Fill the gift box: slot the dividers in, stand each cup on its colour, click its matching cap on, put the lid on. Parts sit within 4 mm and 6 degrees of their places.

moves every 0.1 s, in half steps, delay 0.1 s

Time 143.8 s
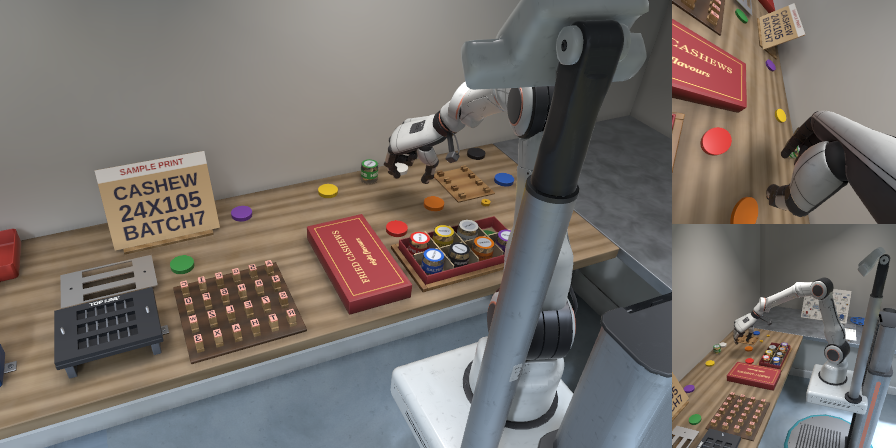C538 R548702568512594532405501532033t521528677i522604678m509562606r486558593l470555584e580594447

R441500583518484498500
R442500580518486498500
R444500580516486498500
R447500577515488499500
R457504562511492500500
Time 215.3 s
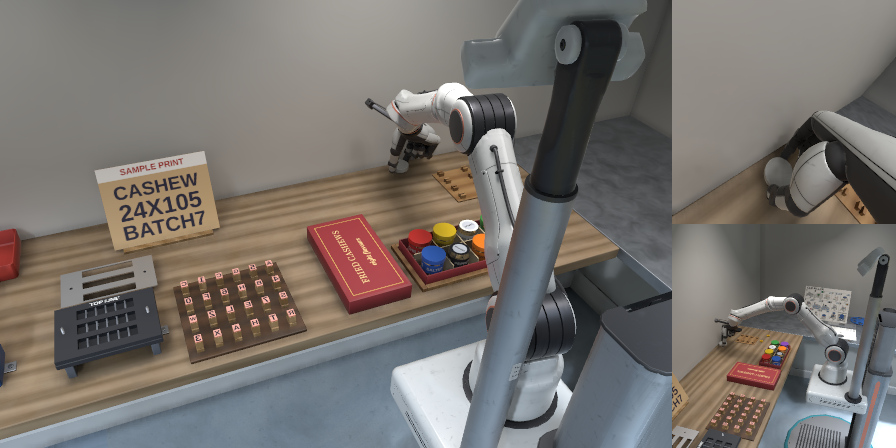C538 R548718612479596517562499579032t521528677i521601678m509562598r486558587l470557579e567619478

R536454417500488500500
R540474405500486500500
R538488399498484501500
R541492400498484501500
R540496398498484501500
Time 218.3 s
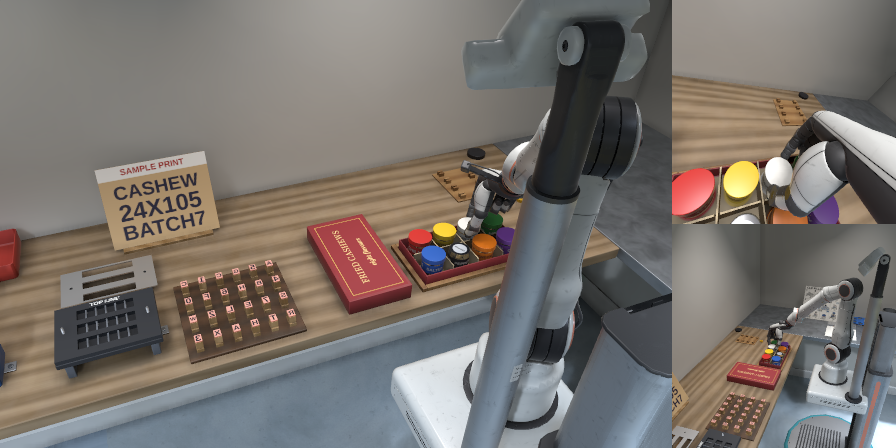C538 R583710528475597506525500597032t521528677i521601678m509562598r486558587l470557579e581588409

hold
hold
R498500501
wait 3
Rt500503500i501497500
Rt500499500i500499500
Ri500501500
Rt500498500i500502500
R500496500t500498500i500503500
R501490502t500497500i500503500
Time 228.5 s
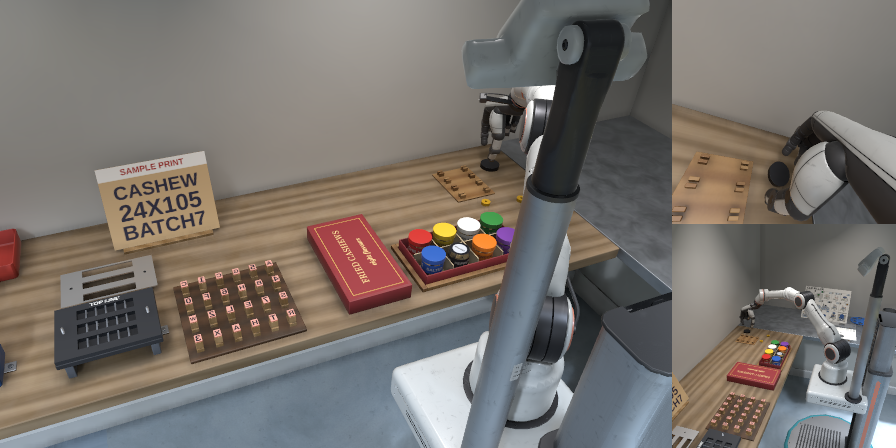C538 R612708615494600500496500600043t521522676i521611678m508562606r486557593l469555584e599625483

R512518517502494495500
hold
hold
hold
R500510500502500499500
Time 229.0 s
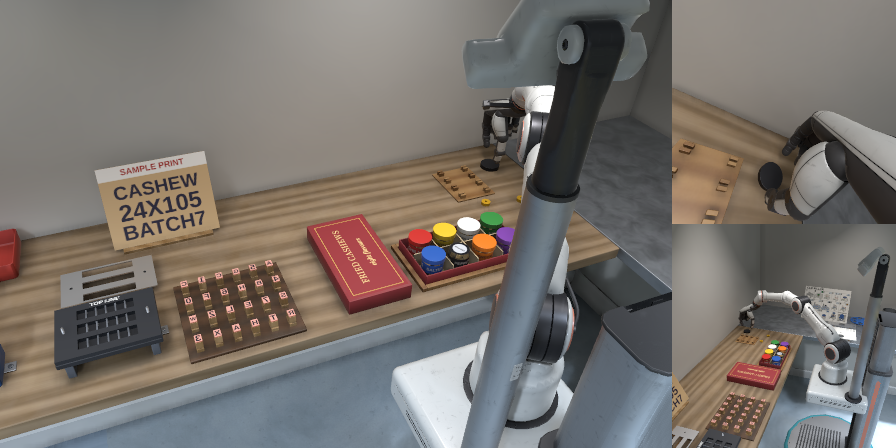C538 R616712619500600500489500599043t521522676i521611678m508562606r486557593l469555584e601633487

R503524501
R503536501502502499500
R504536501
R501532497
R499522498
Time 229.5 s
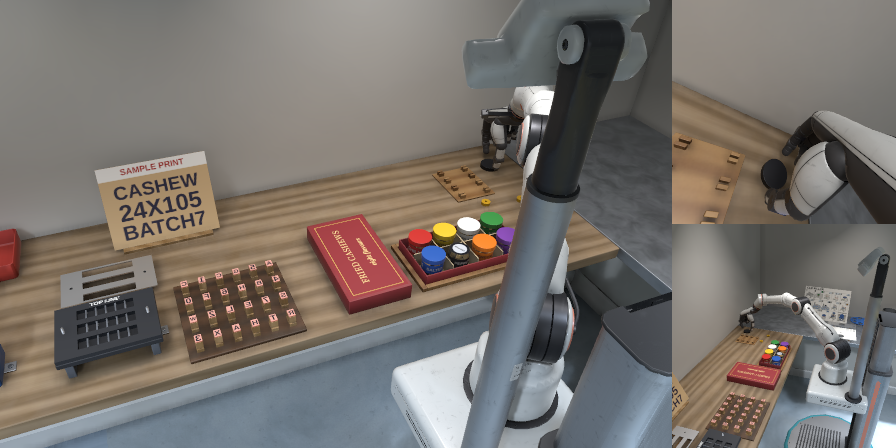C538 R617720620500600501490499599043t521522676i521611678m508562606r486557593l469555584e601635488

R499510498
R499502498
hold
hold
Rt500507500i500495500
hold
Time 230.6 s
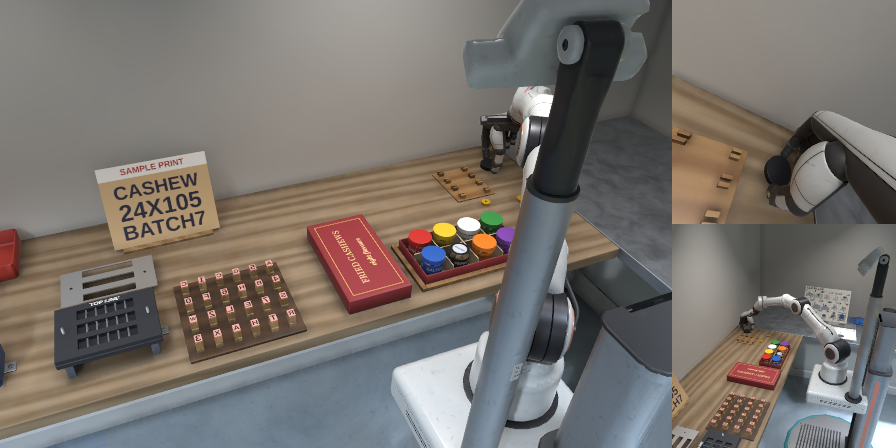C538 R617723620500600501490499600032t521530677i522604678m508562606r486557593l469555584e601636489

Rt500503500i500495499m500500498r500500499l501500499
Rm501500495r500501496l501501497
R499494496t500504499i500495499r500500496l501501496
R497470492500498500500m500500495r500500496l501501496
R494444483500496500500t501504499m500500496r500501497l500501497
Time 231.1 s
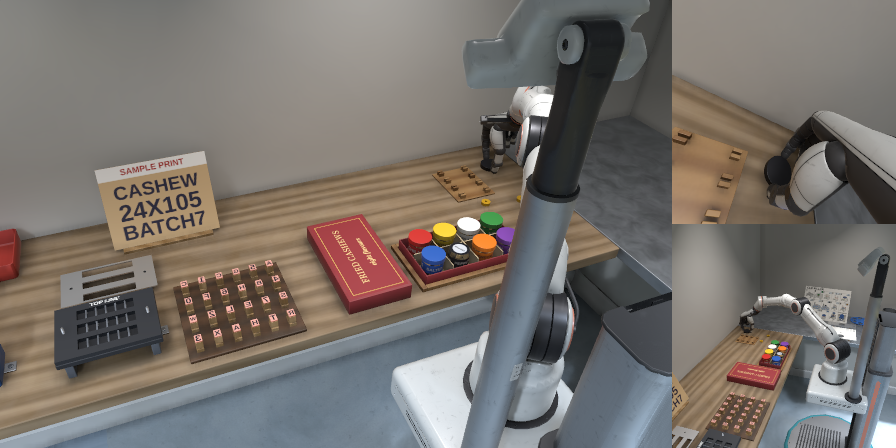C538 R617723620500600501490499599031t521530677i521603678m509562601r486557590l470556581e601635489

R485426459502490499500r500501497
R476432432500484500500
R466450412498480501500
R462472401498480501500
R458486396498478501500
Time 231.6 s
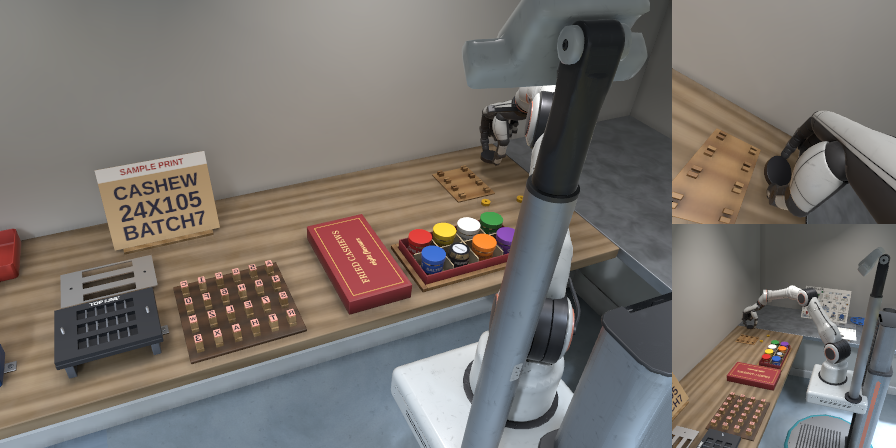C538 R611707604501600502477498597031t521530676i521603678m509562598r486558587l469557579e599618477

R458488396496476501500
R459492398496476501500
R459492398497476503500
R460492395496474501500
R461490397496474501500
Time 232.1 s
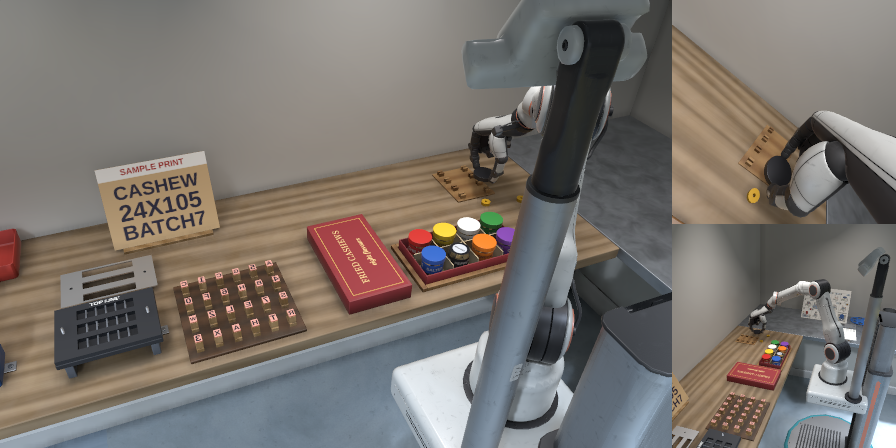C538 R600705576500600503457497590031t522530676i521603678m509562597r486558587l469557579e594601457

R458492396496474501500
R459492398496474501500
R461492397494474502500
R461492397494476502500
R461492397496476501500
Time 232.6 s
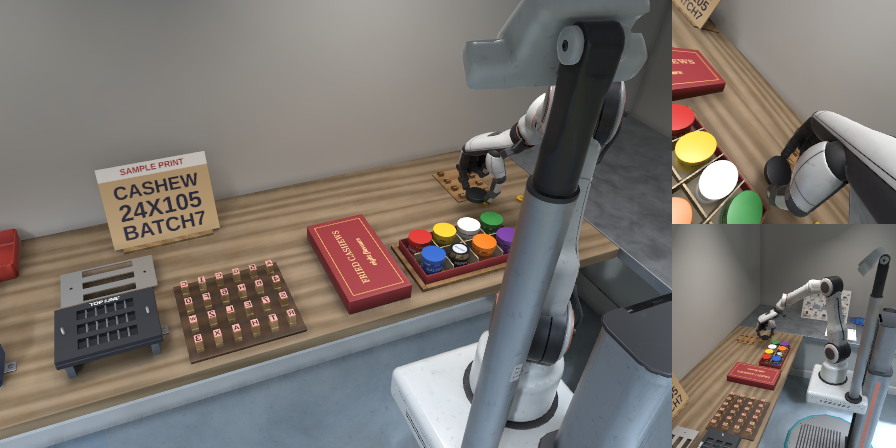C538 R589703548500600503437498577031t522530676i521603678m509562597r486558587l469557579e589592438

R459492398496476501500
R460492400494478502500
R461492397494478502500
R462496399496480501500
R463504403496482501500t499504500m500500499l501500499
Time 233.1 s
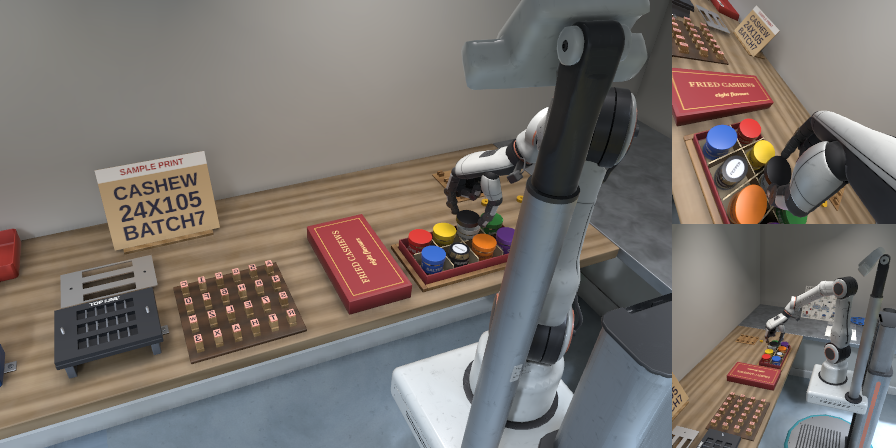C538 R578701520500600502422499562031t522530676i521603678m509562597r486558587l469557579e583588417

R472518427496488501500
R481526454496492501500
R491518476
R497506492
hold
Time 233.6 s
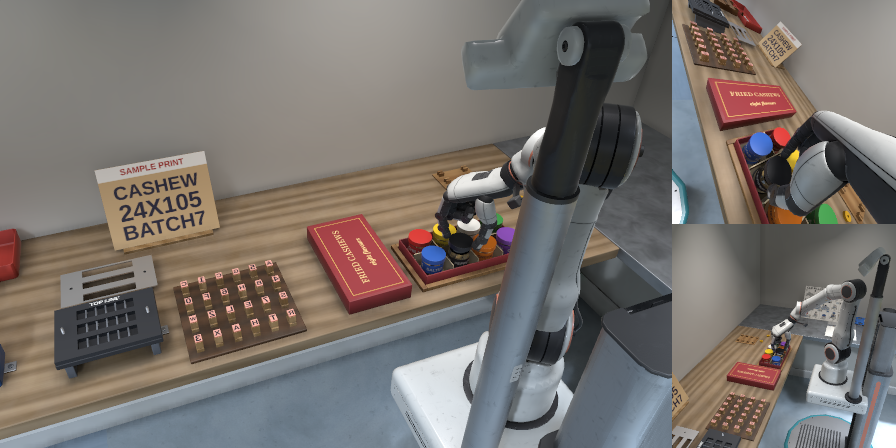C538 R573705505500600502417499556031t520530677i521602678m509562597r486558586l470557578e579588405

hold
hold
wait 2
R503500501
hold
hold
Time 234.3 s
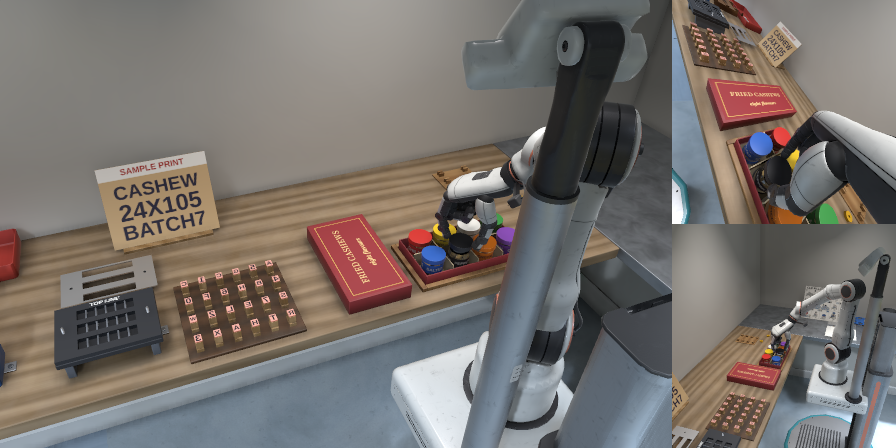C538 R573705506500600501417499556031t520530677i521602678m509562597r486558586l470557578e580588406

hold
R500512500
R500524500497500499500
R499526498
R499518498t501505499
R500510500
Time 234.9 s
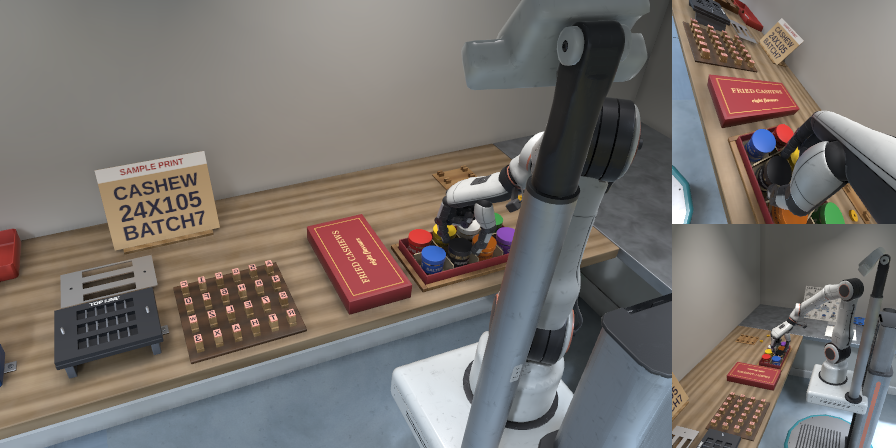C538 R573709505500600499417500556031t520530677i521602678m509562597r486558586l470557578e581588409

hold
hold
R500500500502502499500t500503500i500497500
Rt500501500i500499500
Rt500499500i500501500
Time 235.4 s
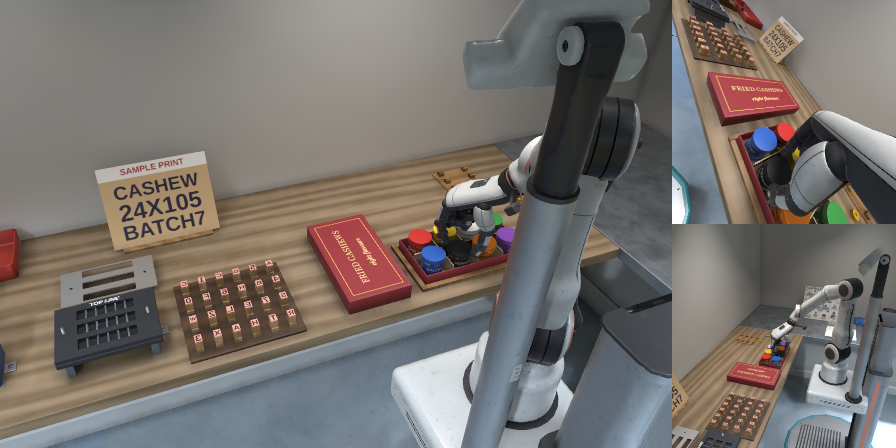C538 R573710506500600500418500557032t521530677i521603678m509562597r486558586l470557578e581588409

Rt500499500i500501500
R499496498t500498500i500502500
R499492498t500497500i500503500
R500482500t500497500i500503500
R502472499m500500504r500500503l500499502
R502462499m500500506
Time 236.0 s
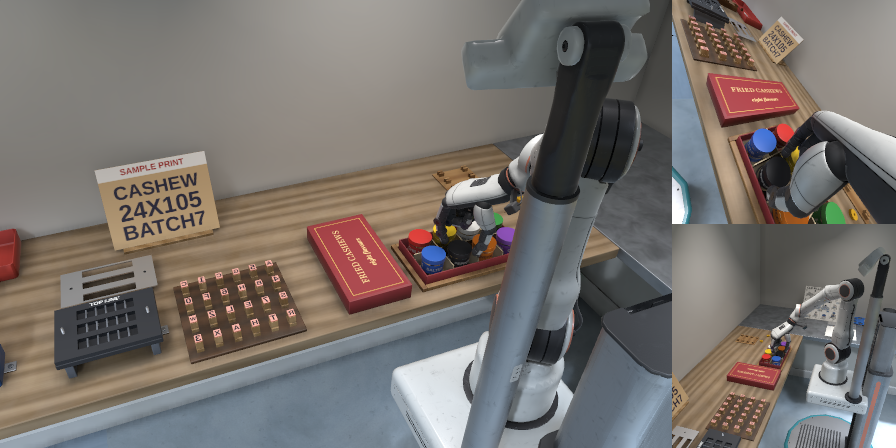C538 R573709506500600501418500557037t521526677i521607678m509562597r486558586l470557578e580588408

R500458500m500500507l500500504
R500472500r499500503l500500502
R500490500498498501500m500500503l500500502
Rr500500503l500500502
Rr500500503
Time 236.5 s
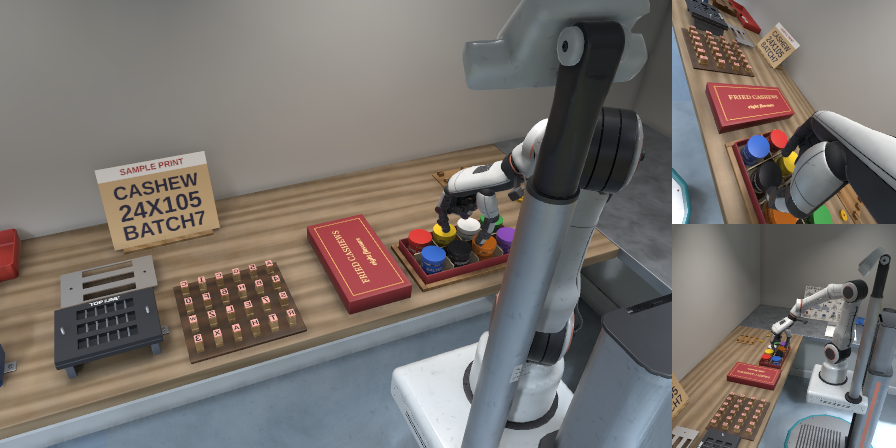C538 R573701505500600500417500556038t521525677i521607678m509562604r486558591l469556582e579588403

Rt501500500i500501500l501500502
Rt521508501i501516500m499499506r500499502
Rt559538490i500550492m497513543r500497520l501498509
Rt573569468i508575475m496573572r495532566l495509541
Rt550589444i513569466m497636543r489605568l483556562
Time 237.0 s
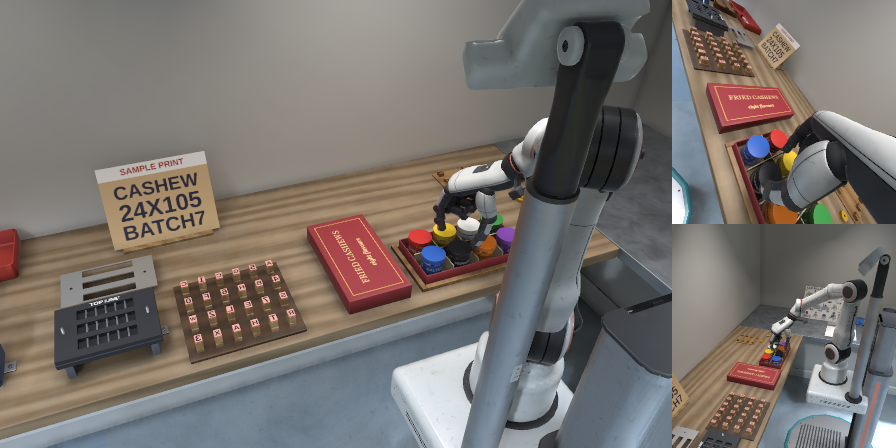C538 R573701505500600500417500556037t548536677i521629678m508561620r486555599l470555586e579588404

Rt494589436i512539474m500632496r490647517l467604534
Rt479556459i509516487m502576471l478603494
Rt488522481i505508493m501522484r501535482l493553482
Rt500499502i498491509m500499501r501501499l501516488
Rt500478515i487447534m499449525r501469519l502494505
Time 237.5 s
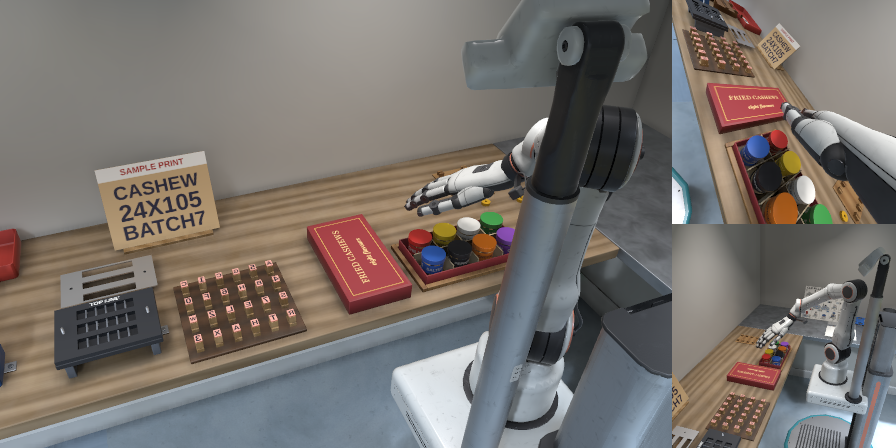C538 R573701506500600500417500556037t582646606i537700642m506710652r476700645l441666629e579588404

Rt485459520i487401539m500379508r505400514l509448519
Rt468444511i494389520m502369457r509368465l521398495
Rt455440493i499425501m504414433r508402429l523404453
Rt465457489i500470496r504465437l507446444
R500500500t480478491l506489466
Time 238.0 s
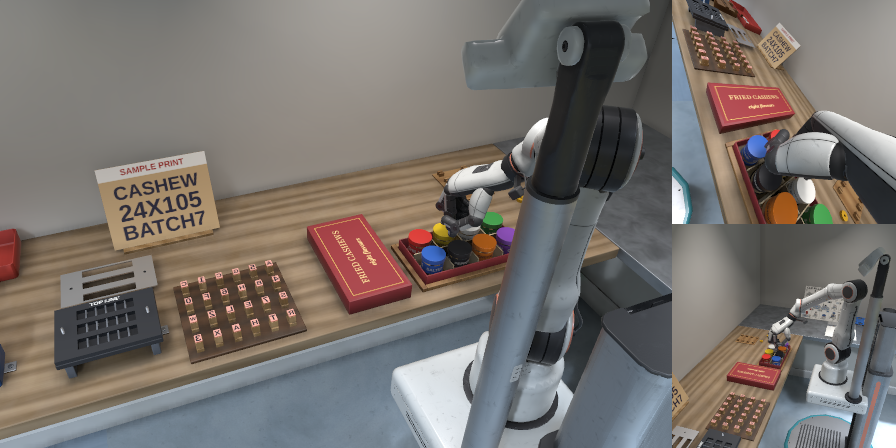C538 R573701505500600500417500556000t551587623i524579680m508567626r485560622l461565624e579588404

Rt493494497i500498499r500500493l505500491
Rt497497499i501493498m500500494l502501494
R503502501503490503500l502501495
R506506504505478507500i501496499
R506506504503472509500
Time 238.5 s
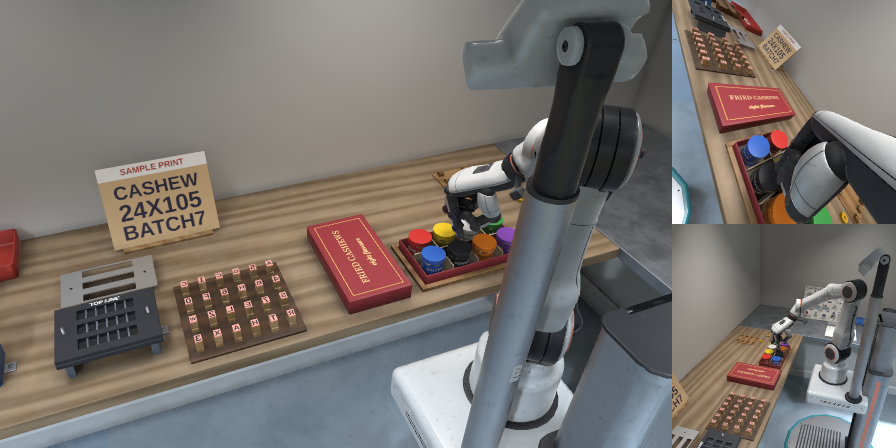C538 R573701506499600501415499553000t530563614i524570677m509562606r485557594l469555586e579588405

R505504502503468509500
R504502501503466509500
R503504501502466512500
R503508503502472510500
R505514502500480506500
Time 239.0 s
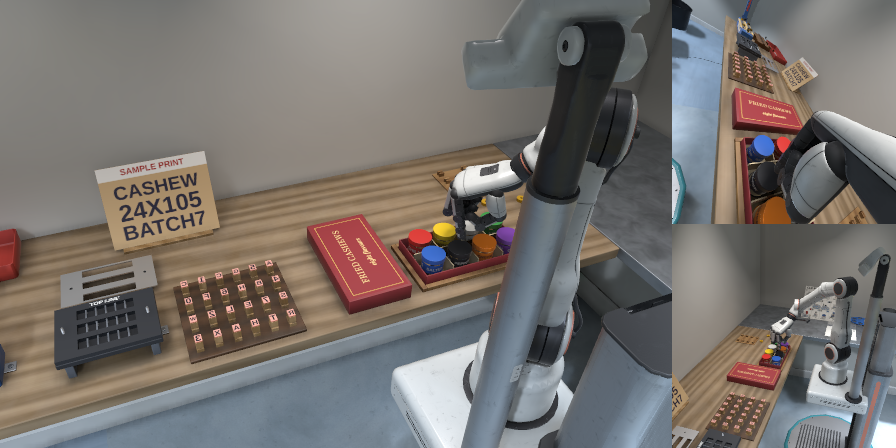C538 R574702506489599504404489525000t530563614i525568677m509562606r485557594l469555585e584588419

R503510501499490503500
hold
hold
hold
R501510497
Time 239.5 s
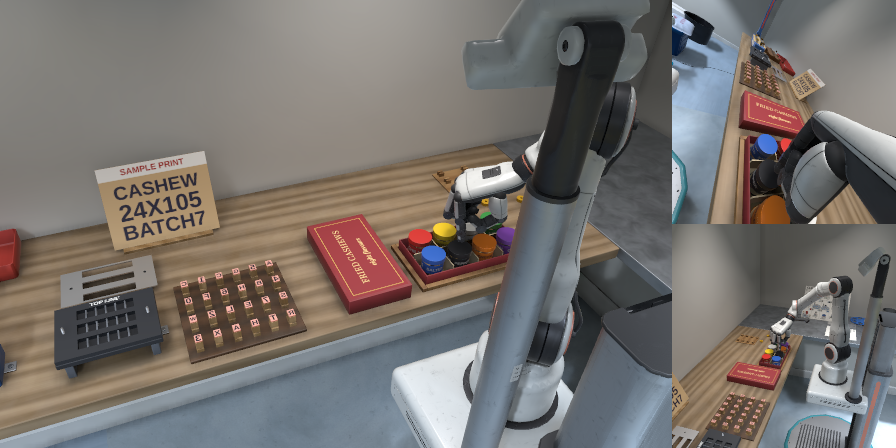C538 R574704507486599503402486516000t530563614i525568677m509562606r485557594l469555585e586588425

R501520496
R501522496
R499518496
R499514498
R502514499
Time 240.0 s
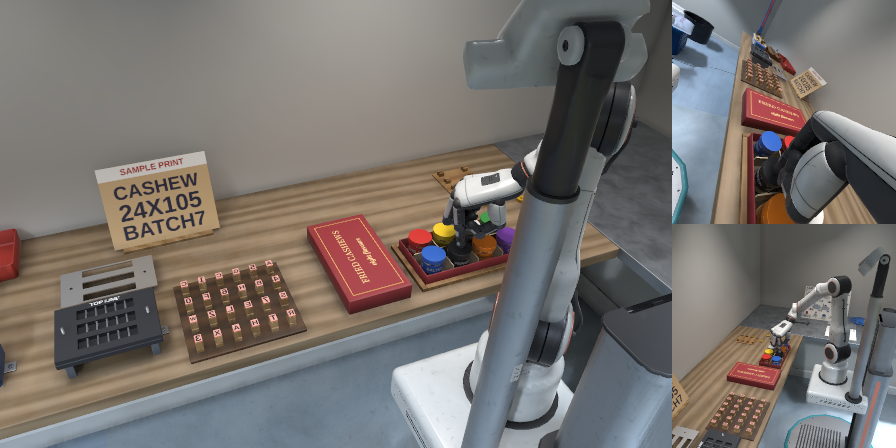C538 R574708506486599503402486516000t530563614i525567677m509562606r485557594l469555585e587589427

R501514497
R501514497499498498500i499501500
hold
hold
R501508497i499502501
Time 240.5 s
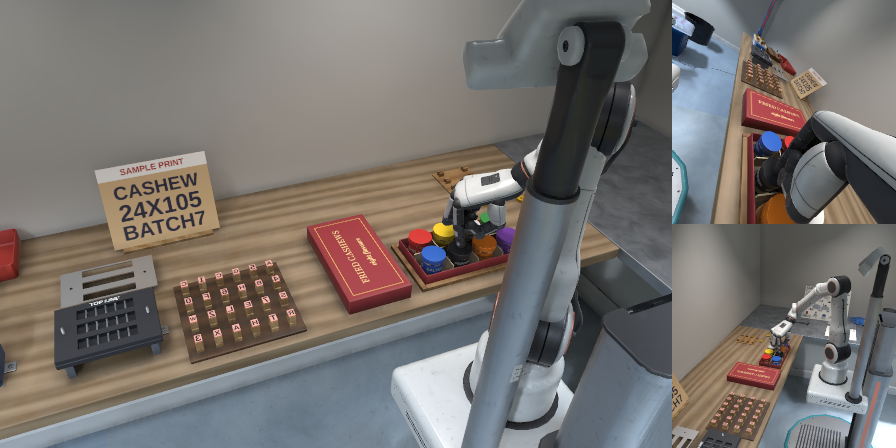C538 R574708506486599502402485516000t530563614i525567676m509562606r485557594l469555585e587589427

R501500497i499503501
R501496497i499502501
R502490499i500501500
R515480505i500499500
R532476512i500499500
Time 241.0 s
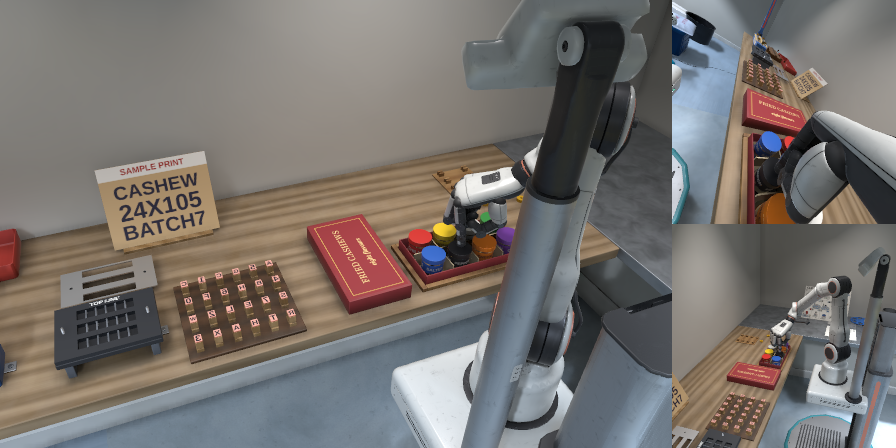C538 R575707506486599502402486515000t530562614i525567676m509562606r485557594l469555585e587589426

R552484522
R565498526
R556512520
R536520512
R515522505
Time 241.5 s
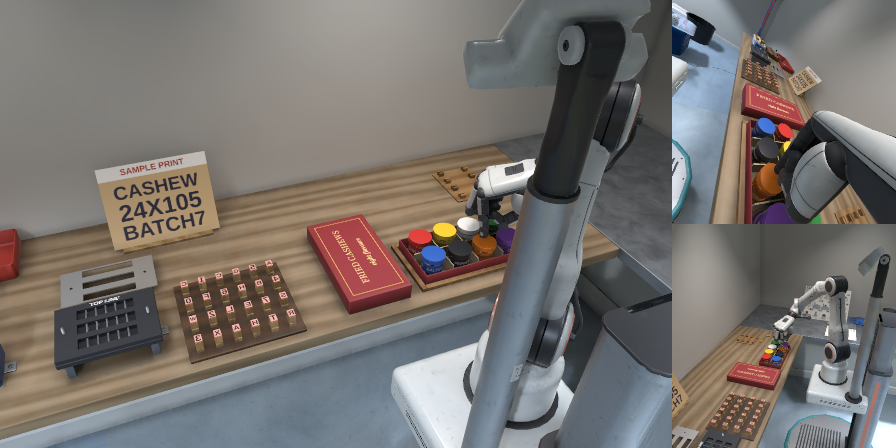C538 R588706512486599502402486515000t530562614i525566676m509562605r485557594l469555585e592590432

R503518503
R499514498
R501514497
R499516498i499503501
hold
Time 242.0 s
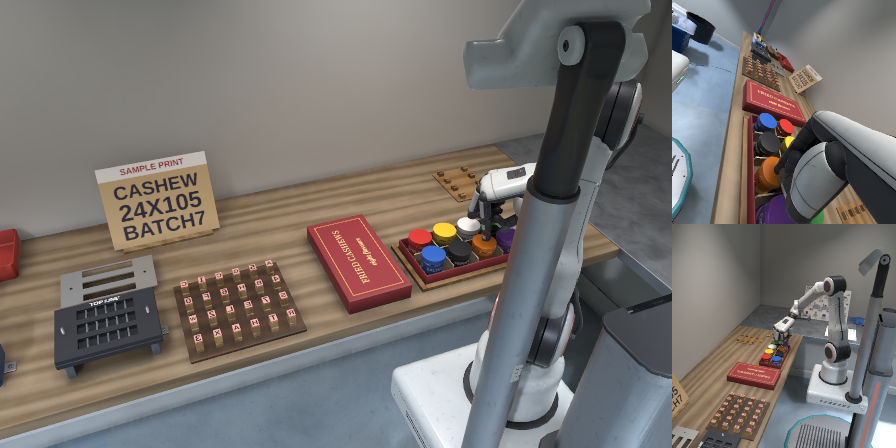C538 R589708513486599502402486516000t530562614i525566676m509562605r485557594l469555585e594591436

Ri499504501
R501514497
R501512497
R501506497i499505502
R499498498
R499494498i499505502
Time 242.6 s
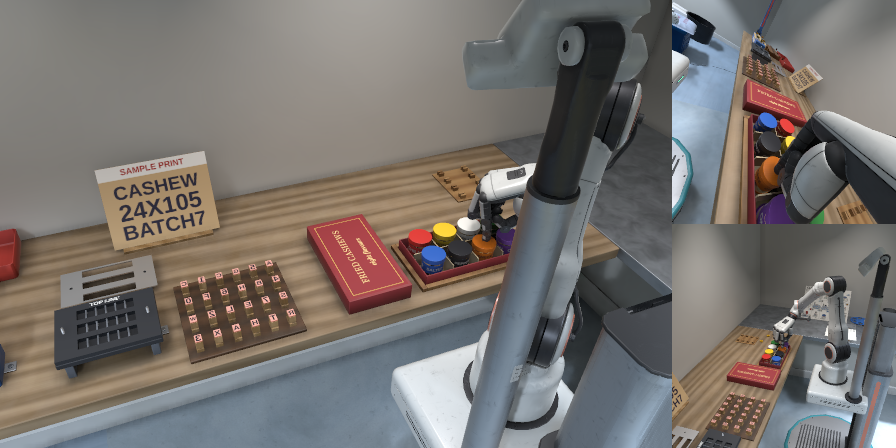C538 R590709512486599502402486516000t530562614i525566676m509562605r485557594l469555585e594591436

R500490500
R515482505i500499500
R532476512i500498499
R554484521
R567496527
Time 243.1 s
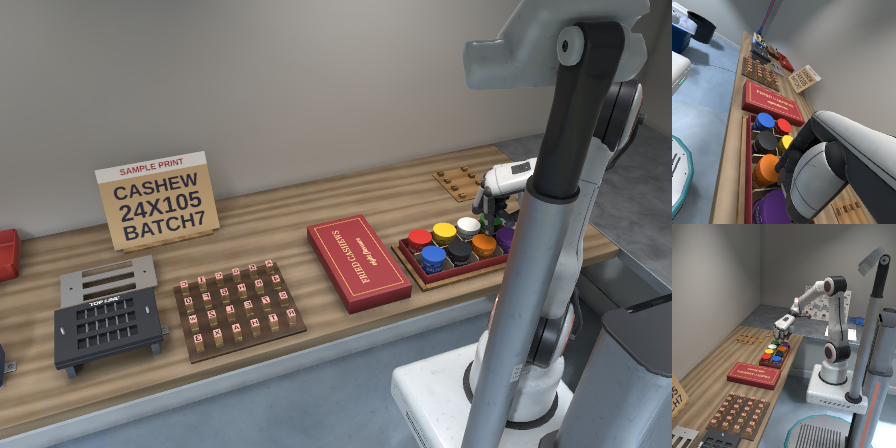C538 R593705514486599502402486515000t530562614i524569677m509562605r485557594l469555585e594591435

R555512523i500499500
R535520515i500500501
R515522505
R504518501
R499514498
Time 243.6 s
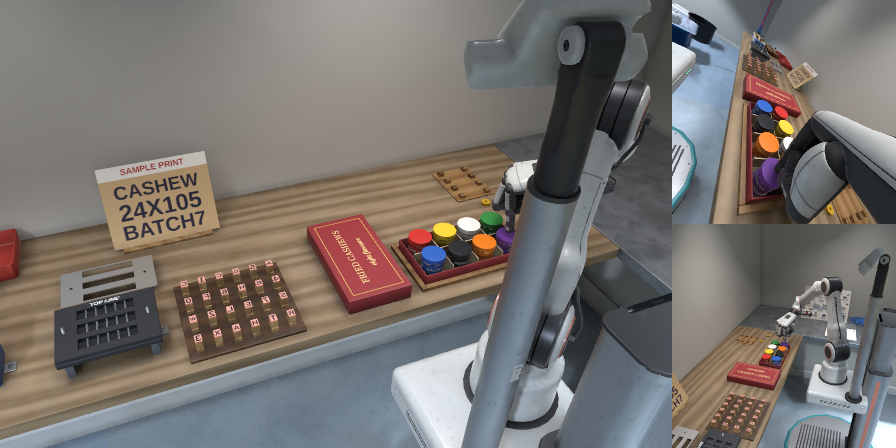C538 R605708519486599502402486515000t530562614i525567677m509562605r485557594l469555585e601595443

R499516498
hold
hold
Ri499503501
hold
